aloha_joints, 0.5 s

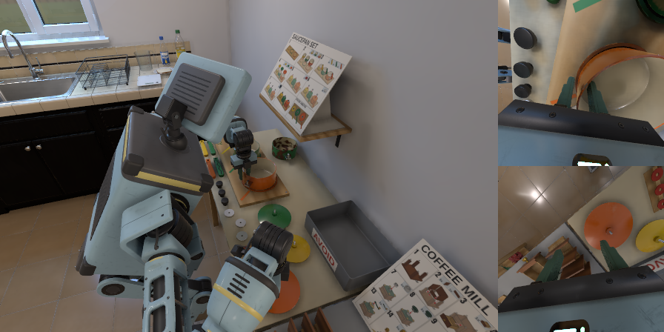R joints 142 100 -87 136 -77 107 -117, 299 -427 927, 0 0 -100, 41 91 0, 70. L joints 112 42 -81 126 84 -97 0, 411 152 826, 1 1 -100, 99 11 1, 26. Torso joints 315. Base. Camera 152 -728 1602, 24 75 -62, 95 -31 -1
[1.963, 0.727, -1.412, 2.197, 1.472, -1.685, -0.006, 0.24, 2.475, 1.743, -1.526, 2.380, -1.338, 1.867, -2.048, 0.64, 0.315, 0.000, 0.000, 0.000]

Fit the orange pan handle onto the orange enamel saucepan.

[2.043, 0.826, -1.329, 2.414, 1.650, -1.743, 0.128, 0.45, 2.476, 1.742, -1.525, 2.377, -1.336, 1.869, -2.049, 0.64, 0.314, 0.000, 0.000, 0.000]
